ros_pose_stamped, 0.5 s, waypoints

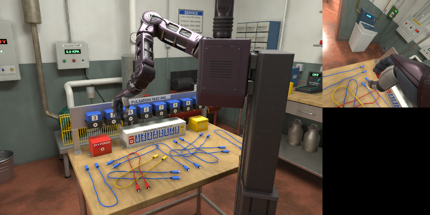R 426 14 1117, 5 6 -100, 97 -22 3, 26, tips 13 21 104, 18 59 105, 3 59 105, -10 60 102, -23 62 92. Base. Camera 40 840 1414, 24 -93 -28, -97 -26 0
pose: {position: {x: 0.4264, y: 0.0139, z: 1.1175}, orientation: {x: -0.781, y: -0.624, z: -0.036, w: 0.009}}
gripper: {position: 0.0257}
thumb: {thumb_x: 0.0127, thumb_y: 0.0208, thumb_z: 0.1043}
index: {index_x: 0.0176, index_y: 0.0587, index_z: 0.1052}
middle: {middle_x: 0.0034, middle_y: 0.0595, middle_z: 0.1048}
ring: {ring_x: -0.0105, ring_y: 0.0603, ring_z: 0.1023}
little: {little_x: -0.0231, little_y: 0.0619, little_z: 0.0919}
base: {forward: 0.0000, left: 0.0000, turn_left: 0.000}

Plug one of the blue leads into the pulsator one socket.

pose: {position: {x: 0.4543, y: -0.0318, z: 0.9367}, orientation: {x: -0.825, y: -0.562, z: -0.062, w: 0.007}}
gripper: {position: 0.0280}
thumb: {thumb_x: 0.0128, thumb_y: 0.0192, thumb_z: 0.1046}
index: {index_x: 0.0176, index_y: 0.0598, index_z: 0.1055}
middle: {middle_x: 0.0034, middle_y: 0.0602, middle_z: 0.1049}
ring: {ring_x: -0.0105, ring_y: 0.0603, ring_z: 0.1024}
little: {little_x: -0.0230, little_y: 0.0624, little_z: 0.0917}
